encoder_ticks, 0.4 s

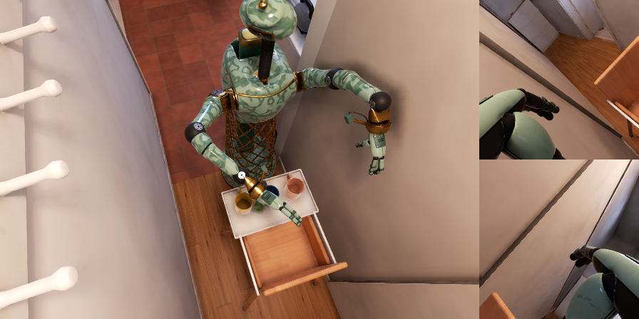R joints 125 38 53 86 38 4 -93, 577 -97 1045, 53 41 -74, 69 31 66, 81, tips 13 -31 89, 18 110 89, 3 110 91. L joints 146 2 0 30 -1 -79 -1, 501 186 1154, 0 0 -100, -100 0 0, 81, tips 13 10 103, 18 -89 104, 3 -90 105. Torso joints 606. Camera 717 -322 1974, -37 13 -92, 30 95 2
3468,2485,2646,3021,2486,2097,991,81,13,-31,89,18,110,89,3,110,91,3708,2069,2052,2390,2037,1153,2031,81,13,10,103,18,-89,104,3,-90,105,606

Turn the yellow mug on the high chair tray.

3428,2504,2600,2934,2167,1698,1003,81,12,-31,90,18,110,90,3,110,91,3707,2069,2052,2390,2037,1153,2031,81,13,10,103,18,-89,104,3,-90,105,606
